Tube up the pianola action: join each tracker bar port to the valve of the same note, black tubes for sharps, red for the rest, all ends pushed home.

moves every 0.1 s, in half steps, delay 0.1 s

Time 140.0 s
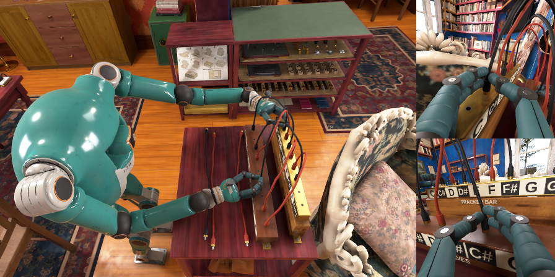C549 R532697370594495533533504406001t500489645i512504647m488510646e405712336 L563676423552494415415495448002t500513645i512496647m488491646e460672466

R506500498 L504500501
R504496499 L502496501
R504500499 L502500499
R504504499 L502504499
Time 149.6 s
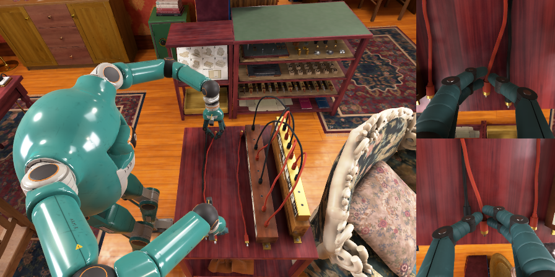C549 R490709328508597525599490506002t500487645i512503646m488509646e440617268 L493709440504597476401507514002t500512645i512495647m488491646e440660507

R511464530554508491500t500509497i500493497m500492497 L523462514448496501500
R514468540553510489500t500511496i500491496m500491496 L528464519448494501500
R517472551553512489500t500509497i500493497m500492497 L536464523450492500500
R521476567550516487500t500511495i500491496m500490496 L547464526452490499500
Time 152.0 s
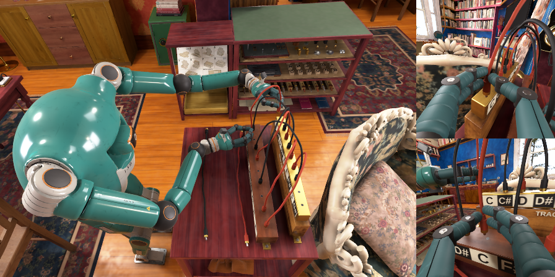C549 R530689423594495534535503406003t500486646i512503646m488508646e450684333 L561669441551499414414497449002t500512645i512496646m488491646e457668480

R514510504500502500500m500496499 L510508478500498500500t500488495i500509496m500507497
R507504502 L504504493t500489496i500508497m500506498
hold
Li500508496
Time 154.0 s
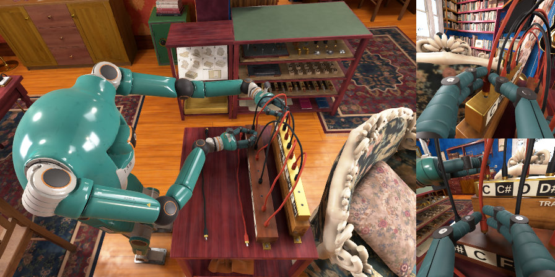C549 R534695423594507532532504405003t500486646i512503646m488509647e451683336 L563674435553496415415495447003t500513646i512495647m488490647e459668473

R502506499 L500506500t500479489i500516492m500515493
R502510501 L500510500t500477488i500518491m500517492
R502514501 L499516498
R500518500501500502500 L499518498
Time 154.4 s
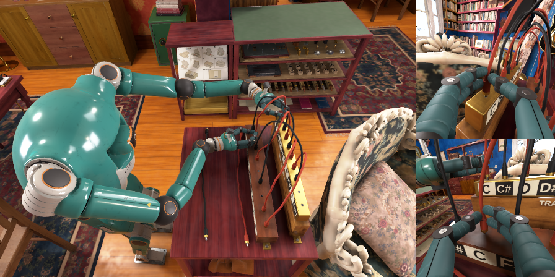C549 R534696423594507532532504405003t500486646i512503646m488509647e451683336 L563674435553496415415495447002t500512646i512495647m488490646e459668473

R499524498 L502524501
R501530498e498504501 L502530501
R503530497 L504530501
R505528494 L504532501
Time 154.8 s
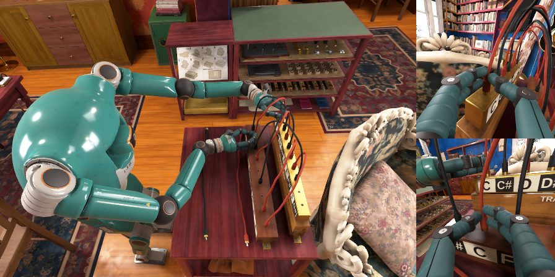C549 R534698424594506533533504406003t500486645i512503646m488509647e450684337 L563676435553495415415495448002t500512646i512495647m488490646e461667471

R505528494 L503532503
R505526494
hold
R507522496 L505530503
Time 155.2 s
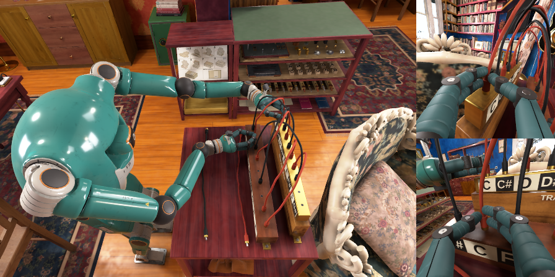C549 R533698423594506533533505406003t500485645i512502646m488509647e450684337 L563676435552494415415496448002t500512646i512496647m488490646e462665470

R512502497 L505520503
R510486499 L502508501
R510480499 L502502501
R508478500 L501496502
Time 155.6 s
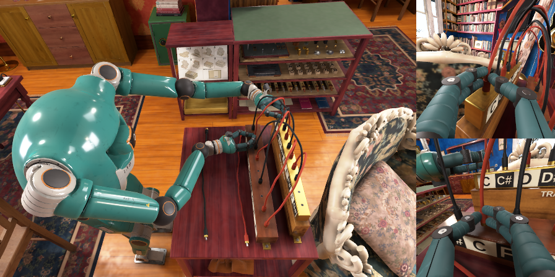C549 R533700423594508533533504406002t500485645i512502646m488507646e450685336 L563676435552495415415495448002t500512646i512496647m488490646e461667472

R508484500 L501500502
R508498498 L500506500t500480490i500515492m500514494
R504504499i500499500 Lt500486494i500511495m500509496
Lt500489495i500508496m500507497
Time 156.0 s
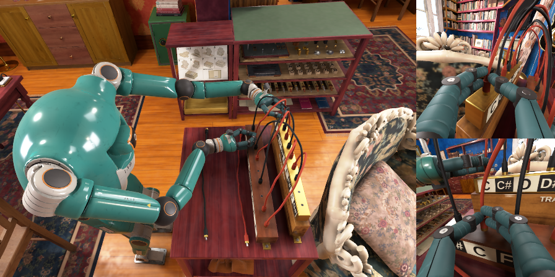C549 R533697423594508533532504406000t500488644i512500645m488506646e450684336 L563676435553496415415495448002t500512646i512496647m488490646e460668472

hold
hold
hold
R504516501
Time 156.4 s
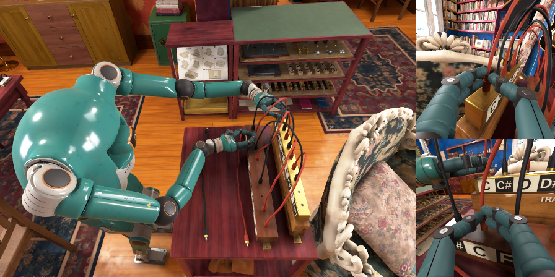C549 R533697423594508533532504405000t500488644i512500645m488506646e450684336 L563676435553496415415495448003t500513646i512495647m488490646e460668472

R502526501 L502504501t500492496i500504497m500505498
R504532501 Lt500500498i500495499m500498499
R508534498 Lt500506500i500488500m500493500
R505534496 L504504501t500507500i500488500m500493500
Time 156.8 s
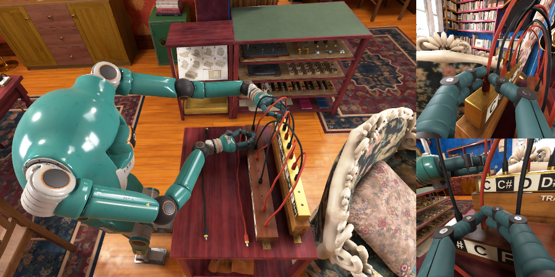C549 R533698424594506533533504406000t500489644i512500645m488507646e449684337 L563676435553496415415495448004t500513645i512494646m488488646e460667472

R505532494
R505532496
R508532498
R509532495
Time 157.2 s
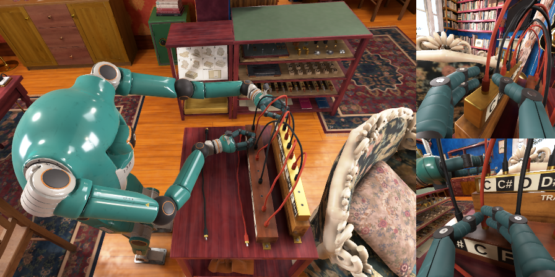C549 R533698424594505533533504406000t500489644i512500645m488508646e449685337 L563676434553496415415495448020t500519645i512482646m488482646e460668472

hold
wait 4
R510520497
R510508497e509492495
R510500497e511490495
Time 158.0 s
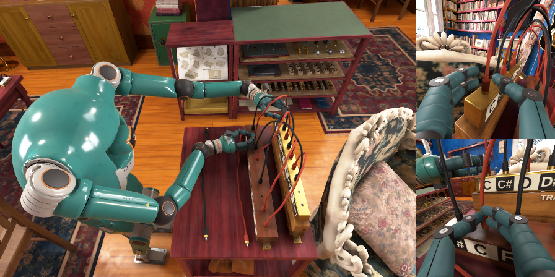C549 R533698424594505533533504406000t500489644i512500645m488508646e449685337 L563676435553496415415495447021t500520645i512482646m488482646e460668472

R508494498e505492496
R506500498e500494500
R506506498
hold
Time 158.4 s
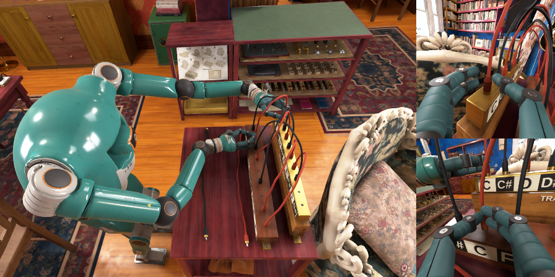C549 R533698424594508533533504406000t500489644i512500645m488507646e451684336 L564676435553496415415495447021t500520645i512482646m488482646e460668472

hold
hold
Rt500499500i500504501m500502500 L500504500t500509500i500491500m500491500
R505504496t500481503i500525504m500520503 L500502500t500517500i500482500m500483500
R499504496t500463503i500543504m500538503 L498502507t500524500i500476500m500476500
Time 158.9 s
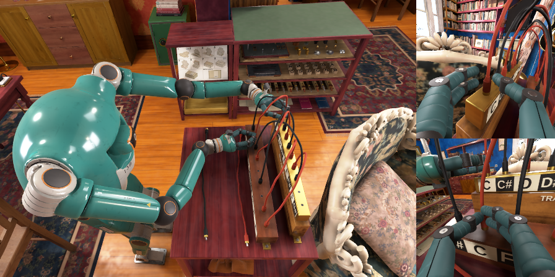C549 R533698424594507533533504406000t500488644i512500645m488507646e450684336 L563676435553496415415495448024t500521645i512480646m488480646e460668472

R490504495500498500500t500458501i500544502m500542501 L492502515t500527500i500473500m500473500
R484500488498492501500i500530499m500539498 L483500526504502501500t500524500i500472500m500472500
R483498476496484501500i500524496m500539495 L477498536507502502500t500522500i500476500m500476500
R483494472496472499500i500520495m500537493 L473496543511502503500m500484499e473502552
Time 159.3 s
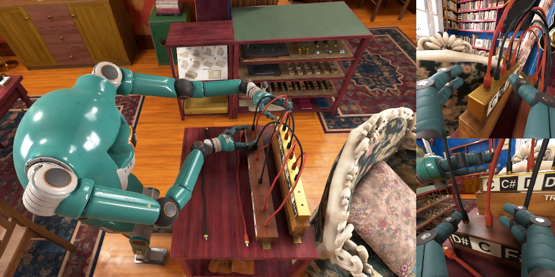C549 R530698425593508537536504407073t500448647i512541649m488534649e450684334 L561676438552497415415495448084t500551646i512450647m488450647e458670476

R488492472495460497500i500518495m500535492 L469498551514504504500t500511499e473496558
R494488471493452498500i500515497m500534492 L466496556518506503500t500506500
R498484471491448498500i500512498m500532492 L464496556518506505500t500503500m500499500
R502480472491444496500i500509498m500531492 L466494556520506505500t500499500
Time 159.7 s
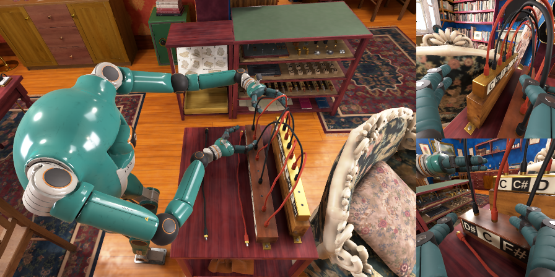C549 R524697423578510562562502422093t500443646i512557646m488549646e453680317 L555675449550507414414499450115t500567645i512435647m488434646e452669487

R503478476493444496500m500530492 L466498556520506505500t500499500
R503486476491444498500i500503499 L466500554520506505500
R503488474487446498500i500500501m500524493e507478481 L464502548520506505500
R497488461480454497500i500497501m500522494 L459506533524508505500
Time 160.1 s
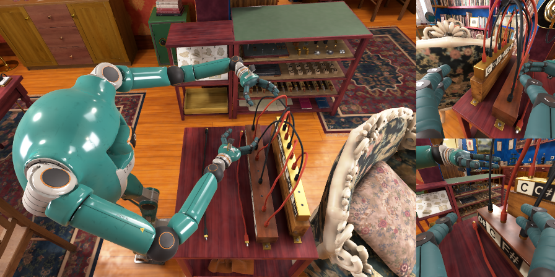C549 R520693420546514588589500454102t500443646i512565644m488560645e455672306 L547673461546522414412503453115t500567646i512435647m488434646e447665497

R484496446471462500500i500494502m500516495 L450516515531508508500
R477496421461474501500i500493502m500513497 L439520491538510510500
R469500401451486502500i500494501m500510497 L431528470545512510500
R458508391445494504500m500495502 L425534455547514511500
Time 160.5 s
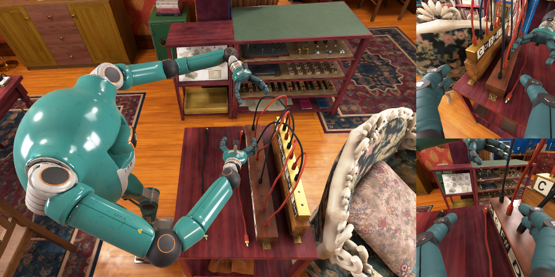C549 R516692409520532593598495481106t500443646i512560646m488573642e459658299 L536677465539544419409508460116t500567646i512435647m488434646e439662507

R455510388442496502500m500486504e498330457 L421538452549514511500e472464533
R455512388440496503500m500483505e489336478 L423538450549514511500e484458525
R455510388438498503500m500487503 L422536448549514511500
R454514386438498503500 L422538446550516513500
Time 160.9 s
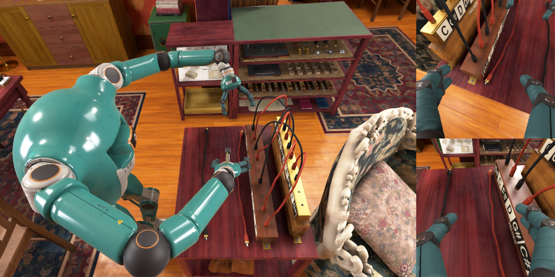C549 R507695385516567572599490487100t500443646i512556646m488564645e458624288 L519685455528573437405514473116t500567646i512435647m488434646e433655514

R457512388440496503500 L424536447550516513500
R459514389441496505500m500498500 L426538447550514513500
R463514394443498504500 L433538449547514511500
R478518404449498504500e494466516 L456538455540512509500
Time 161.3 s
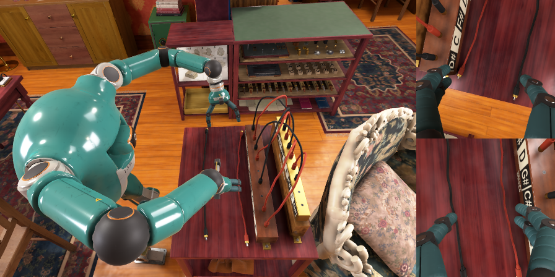C549 R497698360513592537599489493096t500443646i512556646m488557647e454601289 L501694444515593467401512489116t500567646i512435647m488434646e438650512

R499524419456498505500e504498507 L483538461536510508500
R527532436468500505500e516528506 L518538468529508506500
R546536451477500507500 L547538474520506505500
R553534466485500506500 L559534481514504504500
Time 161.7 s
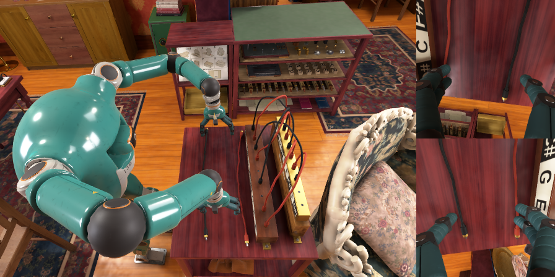C549 R496703341510599507600491497096t500443646i512556646m488556647e454600291 L497703436508599492400508499116t500567646i512435647m488434646e449653501

R550530477491500505500 L556530486511504503500
R537522483494500502500 L541522490
R524514489496500501500 L525514493504500501500
R511506495 L512506499
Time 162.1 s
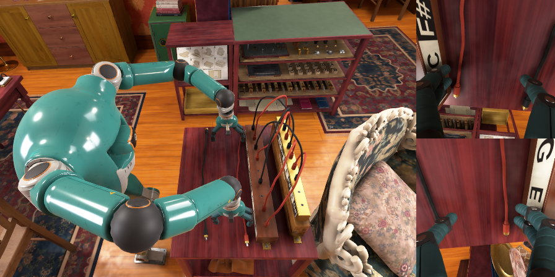C549 R506709335506600500600494498096t500443646i512556646m488556647e459607295 L508709433505600500400505502116t500567646i512435647m488434646e457655489

hold
L502500501499500498500i500498499
Lm500498499
R500502500t500503500i500495501m500496500 L502500499498500501500t500496500i500502499m500502499
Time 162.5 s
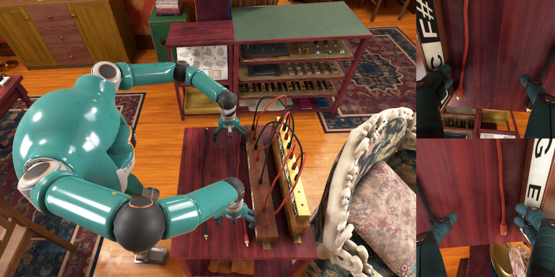C549 R508710334505600498600495498096t500443646i512556646m488556647e460608295 L510710433505600502400505502114t500567646i512436647m488436647e458655487

R498508499500500508500t500511500i500487501m500488500 L498506501498500509500t500488500i500510500m500510500
R494514500503500516500i500487500m500488500 L496514501496500514500t500488500i500511500m500511500
R498520501t500509500i500489500m500488500 L498518501497500511500t500491500i500511500m500512500
R504520499t500505500i500489500m500488500 L502518499t500494500i500511500m500511500
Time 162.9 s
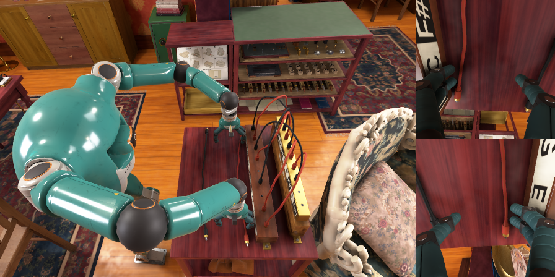C549 R507712334499600499600501498078t500451646i512546647m488547647e460611296 L509711433500600501400500502096t500558646i512444647m488444647e459656486

R506516500t500504500i500488500m500488500 L504516501t500495500i500511500m500511500
R504512501t500505500i500488500m500488500 L504514501t500494500i500511500m500512500
R500508500t500508500i500488500m500488501 L500508500t500493500i500511500m500512500
R494508500501500502500t500511500i500488500m500488501 L490508501t500492500i500512500m500512500
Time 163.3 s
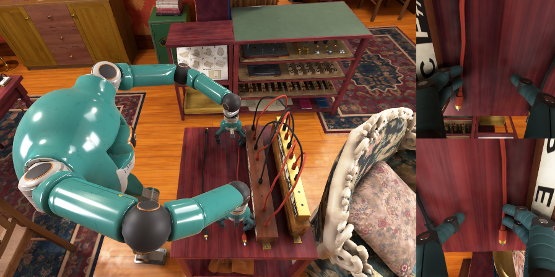C549 R508715334499600500600501498060t500457646i512535647m488534646e461614297 L510714433499600500400499502078t500551646i512456647m488455647e459657485

R485508500t500512500i500487500m500488500 L480506502t500491500i500512500m500512500
R481508499t500512500i500488500m500494500 L471506502t500491499i500512499m500512500
R479508500t500513500i500494500m500494500e498492499 L469506501t500489499i500513499m500512500
R477508498t500503499i500497499m500497499 L466506499t500488500i500513500m500512500
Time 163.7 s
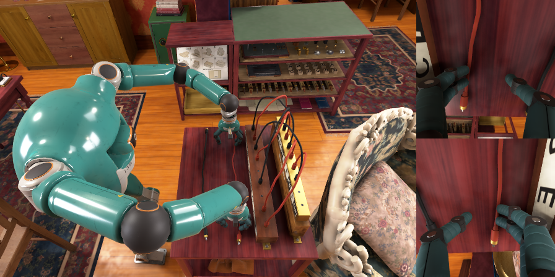C549 R507715334499600500600501498037t500470646i512525647m488523647e461613296 L508714433499600500400499502057t500541646i512467647m488465646e458657487

R475508499t500508497i500489497m500490498 L465506502t500488500i500512500m500512500
R479506498t500503499i500497499m500498499 L467506501t500489500i500506500m500498500
R483506499t500511497i500492498m500494498 L471504502t500492500m500499500
R487502500t500516495i500489497m500490497 L477504500t500495499i500507498m500506499
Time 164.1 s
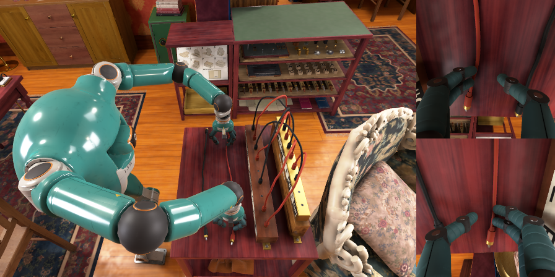C549 R503715334499600500600501498022t500479644i512519646m488517645e460611295 L501715433500600500400500502034t500527645i512478647m488473646e455658490

R493494498t500498501i500500501m500502501 L490496501t500498500i500502499m500503500
R503484495t500502500i500496499m500497500 L501486504t500497500m500509500
R516474477t500492504i500504502m500506503 L515474523t500493499i500505499m500503500
R523470458 L523470543t500498500i500502500m500501500
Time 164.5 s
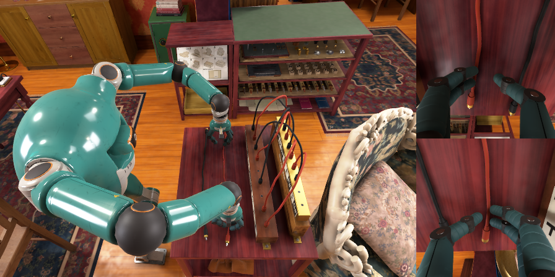C549 R502714333498600500600502498013t500485643i512515645m488515645e459610294 L499713433498600500400498502026t500522645i512480646m488476646e455658492

R523476452 L525476545t500501500i500500501m500501500
R522484460 L523484537t500494498i500505499m500506499
R515492479 L514492521t500500501i500501500m500502501
R504498493i500501500 Lt500498500i500503499m500501500
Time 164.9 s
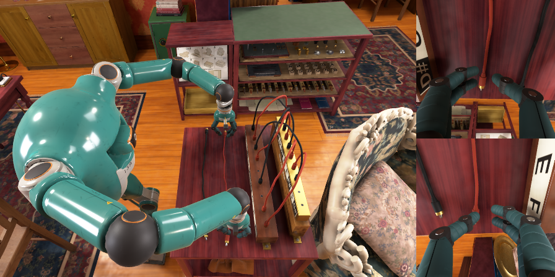C549 R507709325498600500600502498019t500481646i512517646m488518647e457610289 L504708442498600500400498502020t500518644i512482647m488480646e454654495

Lt500503502i500498501m500500501
Lt500502501
hold
R495502504499504498500e502492506 L500502500499502498500t500501500i500499500m500501500
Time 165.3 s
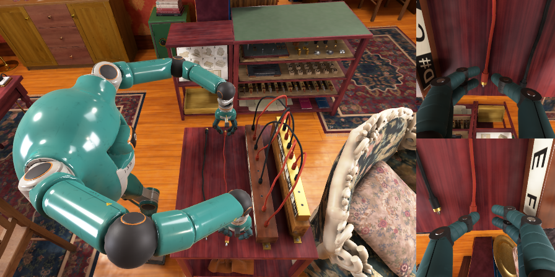C549 R507708324498600500600502498020t500481646i512518646m488518647e456610289 L505708443498600500400498502019t500518646i512482647m488481647e454653495

R488504508499510496500 L498504501501506496500
R479504512498516494500 L496506501500510494500
R475506514498520492500 L498508501502510491500
R477506513498518492500 L498508501502510493500
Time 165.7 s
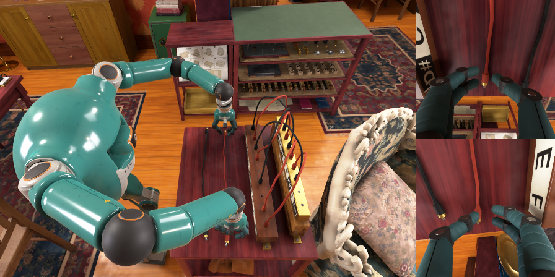C549 R504709326502600499599498489020t500481646i512518646m488518647e456607290 L505708443502600500400502507020t500519646i512482647m488482647e453654496

R482504511498514494500 L498506501501508496500
R489504505
L500502500499500498500
L500500500
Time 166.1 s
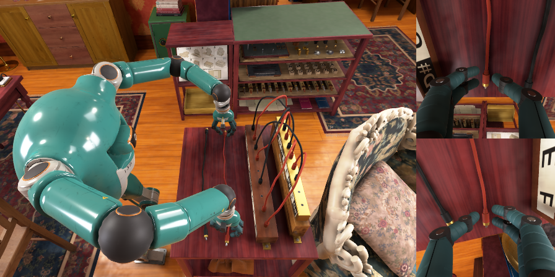C549 R501710327505600497598495481020t500481646i512518646m488518647e455605290 L504709443505600501401505512020t500519646i512482647m488482647e452654497

R500500500
L500502500
R502508499 L502508499
R504516499 L502516499
R504524499500498500500 L502524499
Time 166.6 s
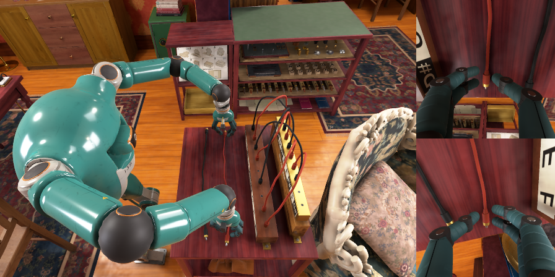C549 R501710327505600498598495481020t500481646i512518646m488518647e456605290 L505710443506600501401506511020t500519646i512482647m488482647e452654497

R502528499 L502528501
R500524500 L500522500
R501514502 L500514500
R500506500
